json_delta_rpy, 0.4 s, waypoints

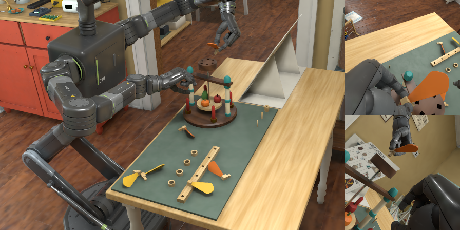R 435 43 199, 50 49 -72, 38 62 69, 11, tips 15 28 124, 15 65 125, 7 43 74, -10 40 66, -21 39 60. L 479 226 289, -39 -53 -75, -92 26 29, 1, tips 15 -35 124, 16 -56 125, 6 -45 63, -10 -43 56, -22 -42 51. Base. Camera 1084 -1247 955, -42 74 -52, 89 45 -8

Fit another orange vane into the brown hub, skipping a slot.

{"right": {"position": {"x": -17.6, "y": -53.8, "z": -90.0}, "rotation": {"roll": -4.4, "pitch": 3.4, "yaw": -2.9}, "thumb": {"thumb_x": 0.1, "thumb_y": -0.2, "thumb_z": 0.0}, "index": {"index_x": -0.2, "index_y": -0.2, "index_z": -0.1}, "middle": {"middle_x": -0.1, "middle_y": 0.1, "middle_z": 0.2}, "ring": {"ring_x": 0.0, "ring_y": 0.1, "ring_z": 0.1}, "little": {"little_x": 0.1, "little_y": -0.5, "little_z": 0.0}}, "left": {"position": {"x": -26.6, "y": -35.9, "z": 20.0}, "rotation": {"roll": 16.1, "pitch": -19.8, "yaw": -19.0}, "grip": 0.00, "thumb": {"thumb_x": 1.2, "thumb_y": -14.8, "thumb_z": -4.7}, "index": {"index_x": 2.3, "index_y": 14.7, "index_z": -5.9}, "middle": {"middle_x": 0.0, "middle_y": 0.1, "middle_z": -0.2}, "ring": {"ring_x": -0.1, "ring_y": -0.3, "ring_z": -0.3}, "little": {"little_x": 0.8, "little_y": 0.8, "little_z": -0.1}}, "base": {"forward": 0.2, "left": 0.0, "turn_left": 0.0}}
